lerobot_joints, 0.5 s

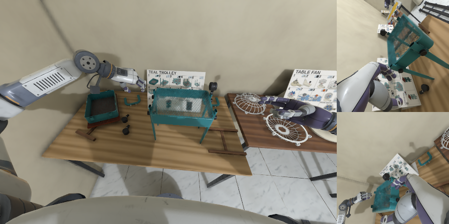R joints -25 60 39 114 131 -59 47, 425 -330 400, 0 100 0, 94 0 -34, 79, tips 15 0 124, 24 93 125, 6 94 126, -10 40 66, -22 39 60. L joints 81 63 -74 106 100 -53 -45, 565 207 327, 37 -3 -93, -20 97 -11, 52, tips 15 -13 125, 24 -80 126, 6 -81 125, -10 -40 66, -22 -39 59. Torso joints 692. Base. Head 5 49. Camera 127 6 680, 65 5 -76, 8 -100 0
{"right_j1.pos": -25.4, "right_j2.pos": 60.2, "right_j3.pos": 39.1, "right_j4.pos": 113.8, "right_j5.pos": 131.1, "right_j6.pos": -58.9, "right_j7.pos": 47.4, "right_grip.pos": 82, "right_thumb_x.pos": 14.9, "right_thumb_y.pos": -0.3, "right_thumb_z.pos": 124.2, "right_index_x.pos": 23.8, "right_index_y.pos": 93.4, "right_index_z.pos": 125.5, "right_middle_x.pos": 6.1, "right_middle_y.pos": 93.7, "right_middle_z.pos": 125.7, "right_ring_x.pos": -9.9, "right_ring_y.pos": 40.1, "right_ring_z.pos": 66.1, "right_little_x.pos": -21.6, "right_little_y.pos": 38.8, "right_little_z.pos": 59.7, "left_j1.pos": 81.2, "left_j2.pos": 62.7, "left_j3.pos": -73.6, "left_j4.pos": 106.5, "left_j5.pos": 100.3, "left_j6.pos": -53.3, "left_j7.pos": -44.6, "left_grip.pos": 54, "left_thumb_x.pos": 14.5, "left_thumb_y.pos": -13.2, "left_thumb_z.pos": 124.7, "left_index_x.pos": 24.0, "left_index_y.pos": -79.6, "left_index_z.pos": 125.8, "left_middle_x.pos": 6.3, "left_middle_y.pos": -80.5, "left_middle_z.pos": 125.4, "left_ring_x.pos": -9.7, "left_ring_y.pos": -40.3, "left_ring_z.pos": 65.9, "left_little_x.pos": -21.6, "left_little_y.pos": -39.0, "left_little_z.pos": 59.2, "t1.pos": 692.1, "forward.pos": 0.0, "left.pos": 0.0, "turn_left.pos": 0.0, "pan.pos": 4.7, "tilt.pos": 49.2}

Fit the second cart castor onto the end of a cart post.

{"right_j1.pos": -25.4, "right_j2.pos": 60.2, "right_j3.pos": 39.0, "right_j4.pos": 113.8, "right_j5.pos": 131.1, "right_j6.pos": -58.8, "right_j7.pos": 47.3, "right_grip.pos": 82, "right_thumb_x.pos": 14.9, "right_thumb_y.pos": -1.0, "right_thumb_z.pos": 124.2, "right_index_x.pos": 23.7, "right_index_y.pos": 93.6, "right_index_z.pos": 125.3, "right_middle_x.pos": 6.1, "right_middle_y.pos": 94.2, "right_middle_z.pos": 125.6, "right_ring_x.pos": -9.9, "right_ring_y.pos": 40.1, "right_ring_z.pos": 66.2, "right_little_x.pos": -21.5, "right_little_y.pos": 39.2, "right_little_z.pos": 59.5, "left_j1.pos": 65.8, "left_j2.pos": 71.7, "left_j3.pos": -71.8, "left_j4.pos": 104.9, "left_j5.pos": 114.7, "left_j6.pos": -51.8, "left_j7.pos": -84.1, "left_grip.pos": 54, "left_thumb_x.pos": 14.6, "left_thumb_y.pos": -13.6, "left_thumb_z.pos": 124.7, "left_index_x.pos": 23.9, "left_index_y.pos": -79.7, "left_index_z.pos": 125.8, "left_middle_x.pos": 6.3, "left_middle_y.pos": -80.3, "left_middle_z.pos": 125.3, "left_ring_x.pos": -9.8, "left_ring_y.pos": -39.7, "left_ring_z.pos": 66.1, "left_little_x.pos": -21.4, "left_little_y.pos": -39.0, "left_little_z.pos": 59.2, "t1.pos": 692.1, "forward.pos": 0.0, "left.pos": 0.1, "turn_left.pos": 0.0, "pan.pos": 4.7, "tilt.pos": 49.2}
